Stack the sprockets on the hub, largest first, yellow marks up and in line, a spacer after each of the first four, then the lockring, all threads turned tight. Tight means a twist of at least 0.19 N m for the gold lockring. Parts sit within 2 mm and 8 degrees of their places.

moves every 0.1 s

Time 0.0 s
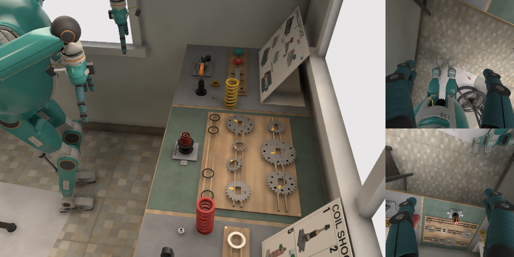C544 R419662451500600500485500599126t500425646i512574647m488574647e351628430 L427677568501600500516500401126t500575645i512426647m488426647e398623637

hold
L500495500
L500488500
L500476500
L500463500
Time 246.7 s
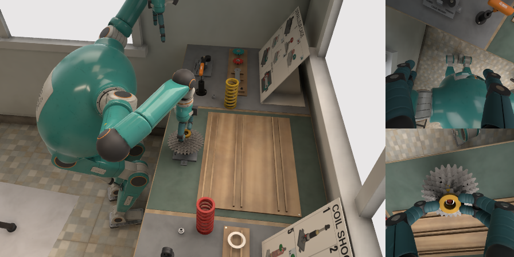C544 R491714469500600499521501598032t500474628i512522630m488524631e444671414 L463675586501600500523500403126t500575645i512426647m488426647e449649652

R503503499501475500500t500499500i500501500m500501500
R503503499501455500500t500498500i500502500m500502500e503507498
R501503500500445501500t500496500i500503500m500504500
R500501500500442501500t500496501i500503500m500504500
R500500500500442500500t500497500m500504501
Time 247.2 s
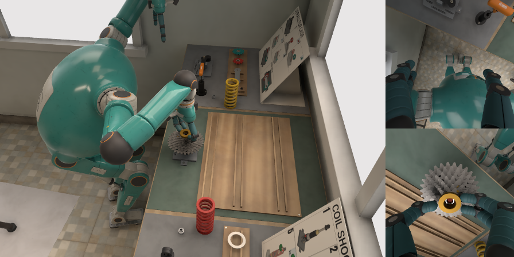C544 R492715469500600500439500579040t500470628i512526630m488527630e446673413 L464675586501600500523500403126t500575645i512426647m488426647e449649652

R500500500501444500500t500499500e502505498
R500500500501444500500t500501500i500502500
R500500500500443500500t500501501i500502500
R500501500500443500500
R500500500500443500500t500500501e503505499
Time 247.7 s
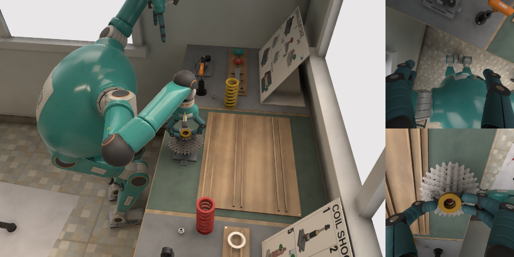C544 R492715469500600500401500486041t500470629i512528630m488529631e447674413 L464675586501600500523500403126t500575645i512426647m488426647e449648652

R500500500500443500500
R500500500500443500500
R500500500500444500500
R500500500500443500500e503505499
R500500500500443501500
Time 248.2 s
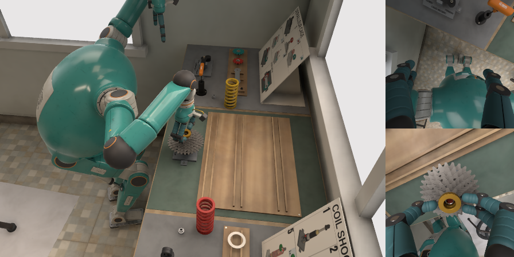C544 R492715469500600500464500407042t500470629i512528630m488529631e448677412 L464675586501600500523500403126t500575645i512426647m488426647e449649652

R500500500500443501500
R500500500501444500500
R500500500501444500500
R500500500500443500500e503504499
R500500500500443500500
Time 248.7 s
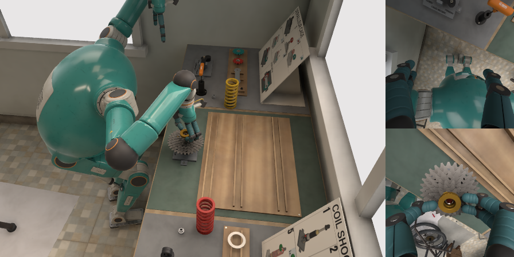C544 R492715469500600500554500416042t500470629i512529630m488529631e449678412 L464675586501600500523500403126t500575645i512426647m488426647e449649652

R500500500500443500500
R500500500500443501500
R500500500500443501500e503503500
R500500500500443500500
R500500500500443500500
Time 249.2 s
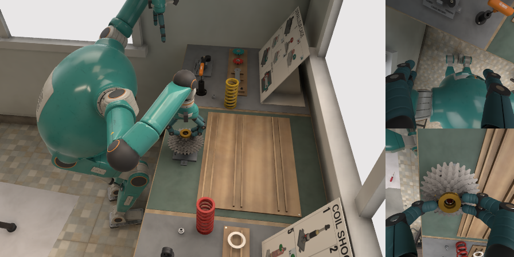C544 R492715469500600500599500517042t500470629i512528630m488529631e450679412 L464675586501600500523500403126t500575645i512426647m488426647e449649652

R500500500500447501500
R500500500500467501500
R500500500500488500500m500500499
hold
Ri500501501
Rt500505500i500496500m500496500
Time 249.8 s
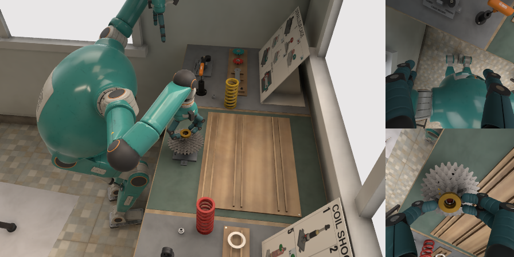C544 R492715469500600500584500554042t500470629i512528630m488529630e450679412 L464675586501600500523500403126t500575645i512426647m488426647e449649652

R500500500500502500500i500495500m500495500
R500500500500503500500t500505500
R500500500500503500500t500498500i500495500m500495500
R501501500500506500500i500501500m500495500
R501501500500525500500t500501498i500498499m500498499e501502499
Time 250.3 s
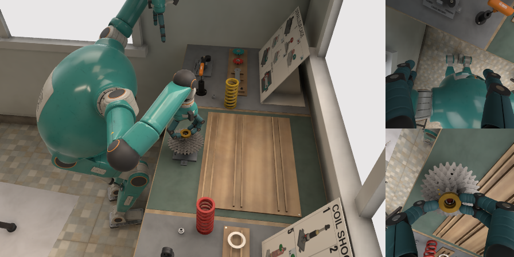C544 R492715469500600500587500549035t500472630i512524631m488524631e450679412 L464675586501600500523500403126t500575645i512426647m488426647e449649652

R500500500500546500500t500509497i500494498m500495498
R499500500500556500500t500515494i500490496m500491496
R500501500500558500500t500515494i500489495m500490495
R500501500500558499500t500515494i500487495m500487495e499501500
R500502500499559499500
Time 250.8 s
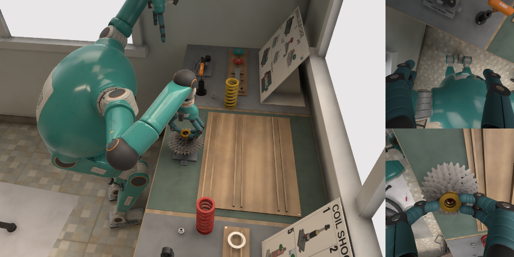C544 R492714469500600500594501466032t500474628i512523630m488524630e450679412 L464675586501600500523500403126t500575645i512426647m488426647e449649652

R500503499499559500500m500486494
R499503498500559500500
R499503498500559500500
R498503498499559501500
R495503498499559501500e497500499
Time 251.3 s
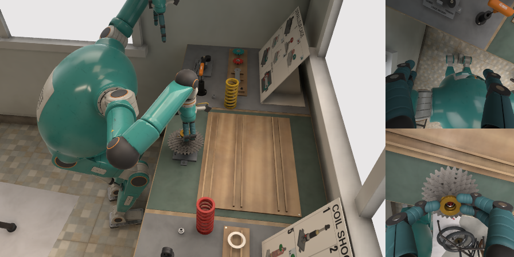C544 R494714469501600500504500400029t500475629i512518630m488525631e449677413 L464675586501600500523500403126t500575645i512426647m488426647e449649652

R492502499500559500500
R490501501500559500500
R489501503500555501500t500515493i500495497m500482494
R489501505500535501500
R490500507500513501500
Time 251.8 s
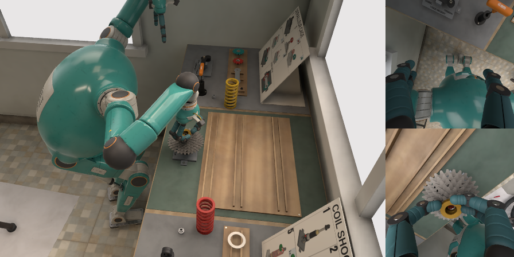C544 R495715467500600500423501436023t500477629i512509625m488526631e447676412 L464675585501600500523500403126t500575645i512426647m488426647e449649652

Rt500515492m500481493
Rt500516492i500499501m500480493
Rt500512494i500499500m500484495
Rt500504498i500500499m500494499
R491501509499494500500t500499500i500501500m500501500
R491501509499477500500t500498500i500503500m500502500
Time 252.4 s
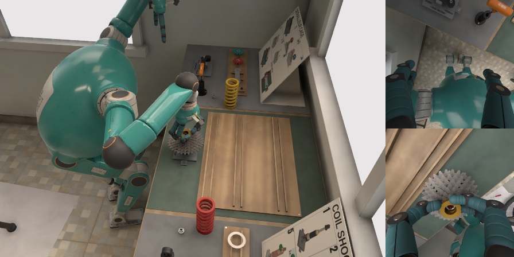C544 R494715466501600500424501435024t500476630i512508625m488527632e447676412 L464675586501600501523500403126t500575645i512426647m488426647e449649652

R491500509500459501500t500497500i500505500m500503500e505504500
R491500509500451501500t500496500i500505500m500504499e506506499
R491501508500448501500t500493500i500517503m500505501
R491501506499448501500t500494500i500519504m500502499
R493501503499449500500t500495501i500518504m500498499
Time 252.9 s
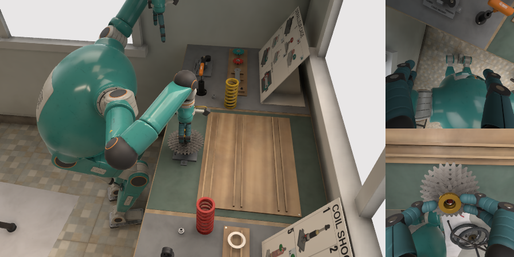C544 R492715469500600500504500400044t500469629i512528629m488532631e449677412 L463675586501600500523500403126t500575645i512426647m488426647e449649652

R499500500500450500500t500497501i500508502
R501500500501453500500t500501500i500500501
R500500500500471500500t500503499i500496500
R499500500500489500500
R500500500i500498500
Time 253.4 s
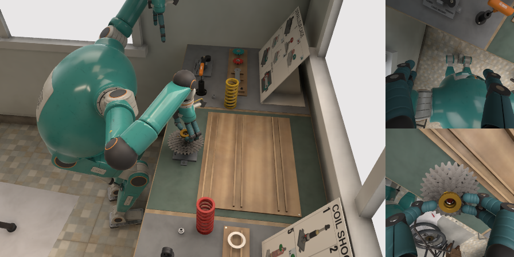C544 R492715469500600500555500417043t500469629i512530630m488529630e449677412 L464675586501600500523500403126t500575645i512426647m488426647e449649652

hold
R500500500500501500500t500505500i500496500m500496500
R500500500500502500500i500495500m500495500
R500500500500502500500t500504500i500495500m500495500
R500500500500503500500t500498500i500495500m500495500
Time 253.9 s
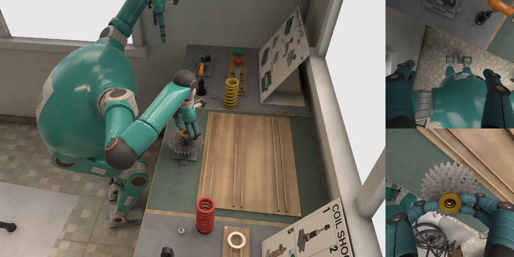C544 R492715469500600500553500415035t500473630i512525630m488525631e449677412 L464675586501600500523500403126t500575645i512426647m488426647e449649652

R500500500500507500500i500500501m500495500
R500500500500524500500t500504498i500497499m500496499e502502500
R500500500500540500500t500511495i500492496m500492496
R500500500500530500500t500516493i500488494m500488494
R500501500500512500500t500510497i500492497m500491496
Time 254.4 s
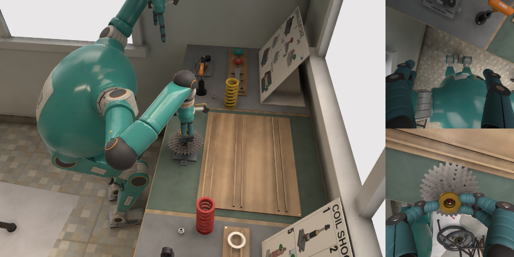C544 R492715469500600501514501401032t500474628i512523630m488523630e449677412 L464675586501600500523500403126t500575645i512426647m488426647e449649652

Rt500512496i500490497m500489496
Rt500513495i500488496m500488495
R500501500499502500500t500515494i500487495m500486494
R500501500499514500500
R500502500500527500500
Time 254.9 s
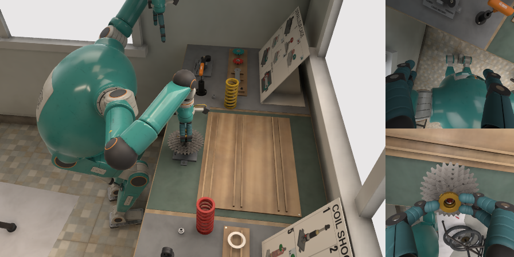C544 R492714469501600500499500400032t500474629i512523631m488523631e449677412 L464675586501600500523500403126t500575645i512426647m488426647e449649652

R500502500500533500500
R498502500500532501500
R498502501500521501500
hold
hold
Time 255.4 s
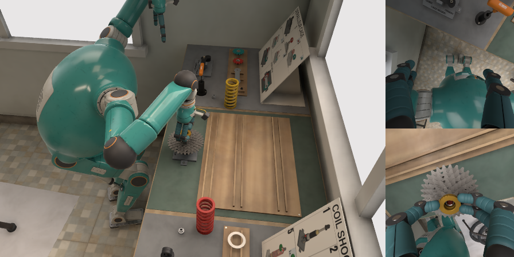C544 R493714468501600501464501407031t500474629i512521630m488524631e448676412 L464675586501600500523500403126t500575645i512426647m488426647e449649652

hold
R496502502499515501500
R496502502499526501500e501501500
R495502502500520501500e501502500
hold
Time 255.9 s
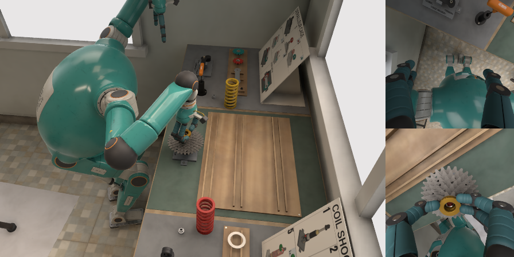C544 R494715468500600501442501418030t500475629i512519630m488525631e448677412 L464675586501600500523500403126t500575645i512426647m488426647e449649652

R494501504
hold
Rt500511495i500494497m500489496
R494501504499500500500t500504498i500498499m500496499
R494501504499495500500t500499500i500501500m500501500
R494501504500477501500t500498500i500502500m500502500
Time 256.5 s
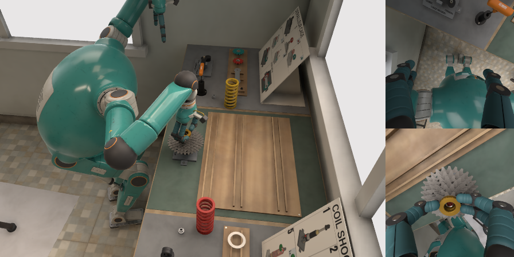C544 R494715468501600500448501414032t500474629i512519630m488526631e448677412 L464675586501600500523500403126t500575645i512426647m488426647e449649652

R494501504500458501500t500496500i500504500m500503500
R495501503500449501500t500496500i500504500m500504500
R498501501500447500500t500496500i500508500m500502500
R500501500500447500500t500499500i500508500e503504500
R500500500500451500500
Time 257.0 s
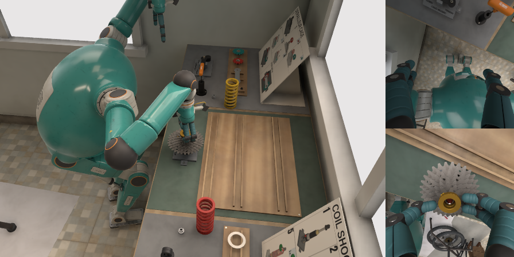C544 R492715469500600500538500408043t500469629i512529630m488529631e449677412 L464675586501600500523500403126t500575645i512426647m488426647e449649652

R500500501500469500500i500501500
R500500500500488500500
hold
hold
R500500500500502500500t500505500i500496500m500495499
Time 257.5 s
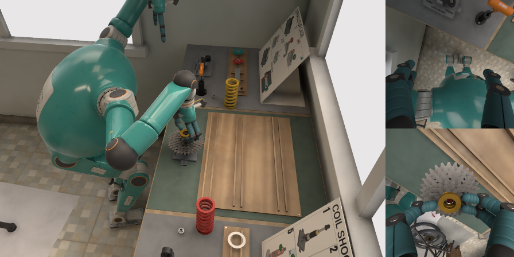C544 R492715469500600500555500416042t500470629i512529630m488529631e449678412 L464675586501600500523500403126t500575645i512426647m488426647e449649652

R500500500500503500500t500506500
R500500500500503500500i500496501m500495500
R500500500500506500500t500498500i500496500m500495500
R500500500500524500500i500495500m500500501
R500500500500540500500i500498500m500501500
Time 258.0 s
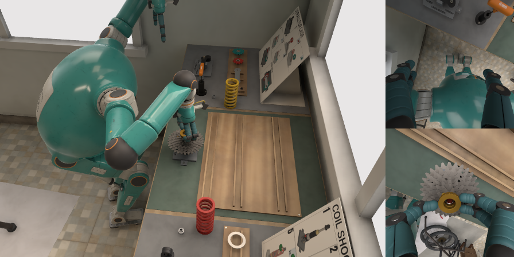C544 R492715469500600500539500408036t500471630i512524631m488524631e449677412 L464675586501600500523500403126t500575645i512426647m488426647e449649652

R500500500500531500500t500506498i500496499m500495498
Rt500512495i500492496m500490495
Rt500514494i500490495m500488495
Rt500510496i500492496m500491496
R500500500500502500500t500511496i500491496m500490496
R500500500500514500500e502502500
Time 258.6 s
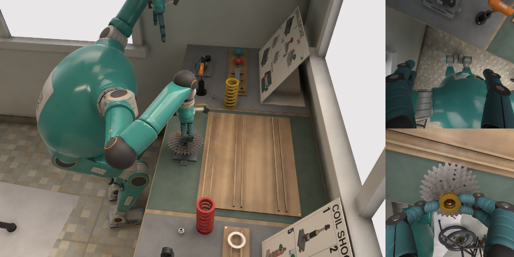C544 R492715469500600500512500401032t500474629i512523630m488523630e448677412 L464675586501600500523500403126t500575645i512426647m488426647e449649652

R500500500500527500500i500490496m500489496
R499500500499532500500t500513494i500489495m500488495
R499501500499531500500t500514494i500488495m500486495
R499501500500520500500t500515493i500487494m500486494
Ri500488495m500485494
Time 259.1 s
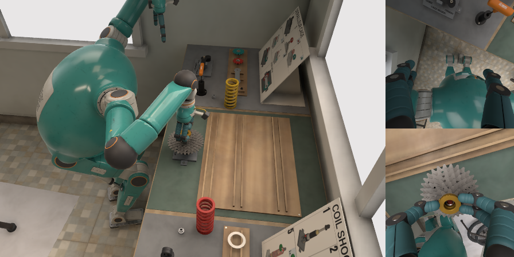C544 R493715469500600500467500406032t500474629i512522630m488524631e448677412 L464675586501600500523500403126t500575645i512426647m488426647e449649652

R497501501500502500500
hold
R497501502500498501500t500517492i500488494m500483493
R497501502500480501500t500518491i500487493m500482492
R497501501500460501500i500486493
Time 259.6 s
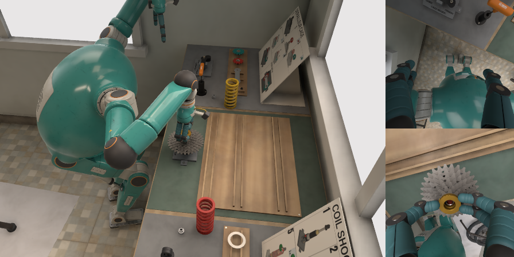C544 R493714469500600501475501403031t500474629i512522631m488524631e448677412 L464675586501600500523500403126t500575645i512426647m488426647e449649652

R498501501500451500500e503505499
R499501500500448500500i500484492
R500501500500447500500
R503502501500447499500
R505501502500447499500i500481491m500487492
